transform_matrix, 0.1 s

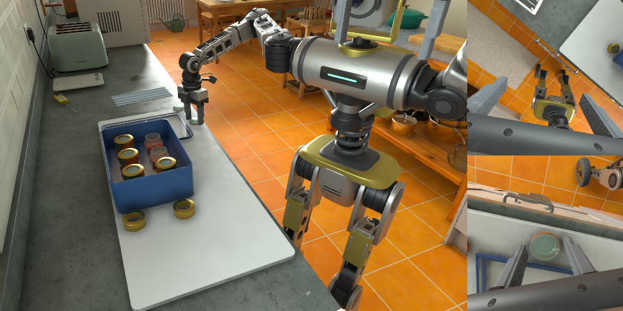R 124 -532 32, 0 0 -100, 0 100 0, 54. L 369 163 480, 0 0 -100, 0 -100 0, 110. Base. Camera 878 343 615, -62 -56 -54, -67 74 -1
right matrix: -1.000 -0.002 0.000 0.124 -0.002 1.000 0.002 -0.532 0.000 0.002 -1.000 0.032; gripper: 0.054
left matrix: 1.000 0.002 0.001 0.369 0.002 -1.000 -0.001 0.163 0.001 0.001 -1.000 0.480; gripper: 0.110
base: 0.000 0.000 0.000

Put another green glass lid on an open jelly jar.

right matrix: -1.000 -0.002 0.003 0.123 -0.002 1.000 0.000 -0.532 -0.003 0.000 -1.000 0.031; gripper: 0.014
